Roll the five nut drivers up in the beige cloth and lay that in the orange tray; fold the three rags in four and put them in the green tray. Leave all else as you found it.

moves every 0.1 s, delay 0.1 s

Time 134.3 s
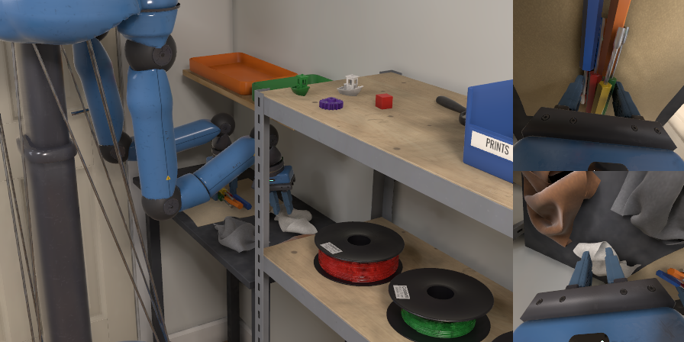C521 R516708707524596514407518531026e440677655 L472725772500600500412500452053e396676750

hold
hold
hold
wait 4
R499500503500502500511 L499496500
R498500507501503501500 L500490500500500499500
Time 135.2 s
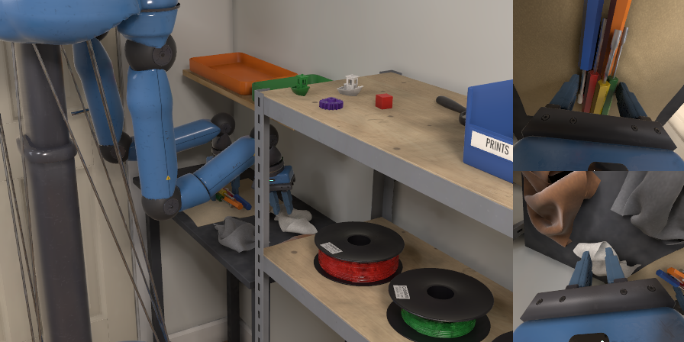C521 R516708707524596514407518532026e440677655 L472725772500600500412500452068e396676750

R496501512501505501500 L500483501501501498500
R495501517501506502500 L501478502501502498500
R496501521501507502500 L503480505501506498500
R498501523501508502500 L505485508502510499500
R499502524501508503500 L507492511502513499500
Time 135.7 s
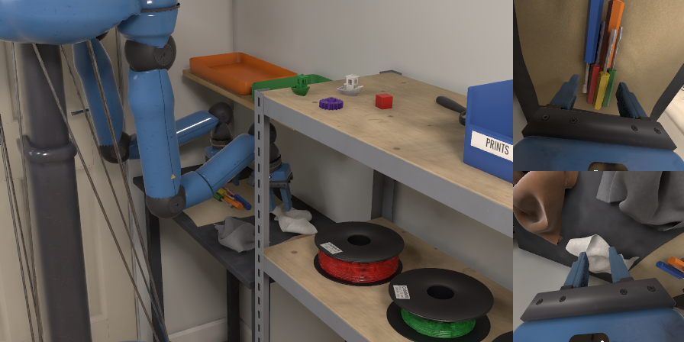C521 R514709716522597513411515542037e444677659 L473716774503600502409504458068e397676750

R500502524500507503500 L509496513502516499500
R500501524500507503500 L509499514502518499500
R500501525501507503500 L509500514502518500500
R500501525501507503500 L509499514502518500500
R501501525501508503500 L509499514502518499500
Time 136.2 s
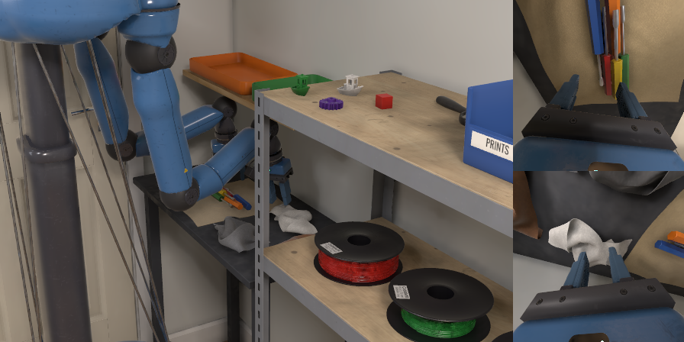C521 R514710729519598510417510555037e452675668 L478714781505600504401506489068e402675753

R501501524501508502500 L509499514502518499500
R500501524500507502500 L509499514502518499500
R500502524500507503500 L509500513502518499500
R500503522500507503500 L509501512501518500500
R500505520500507503500 L510502511501518501500
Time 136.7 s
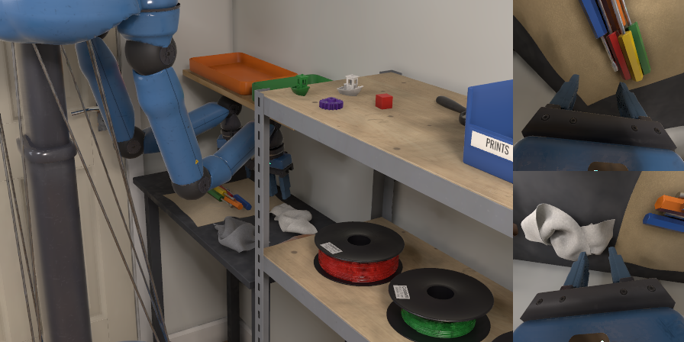C521 R515711743515599508426506567037e458671678 L483714788509600505403507525068e407674756

R500506519500507503500 L509504510501518501500
R500506519500507503500 L509505510501518501500
R499506518500507502500 L509505510501518502500
R499507518500507502500 L510504510501518502500
R500507518500507503500 L509504510501518502500
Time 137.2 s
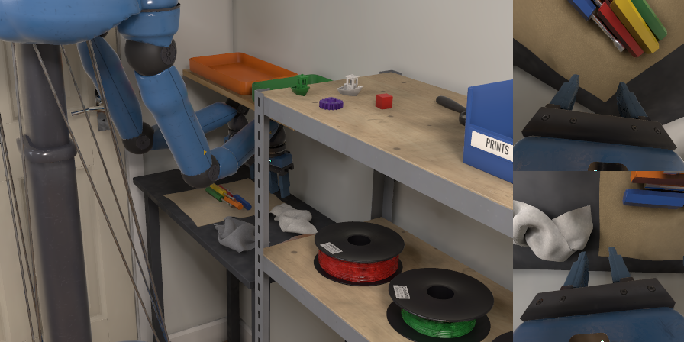C521 R514715754511599505435503576037e462667687 L488717794507600504418504557068e413671760

R500506518499507503500 L509504510501518501500
R500506518499507503500 L510504510501517501500
R499506517500507503500 L509504510500517502500
R499505516500506502500 L508504509500516501500
R500504512500504501500 L506503506501511501500
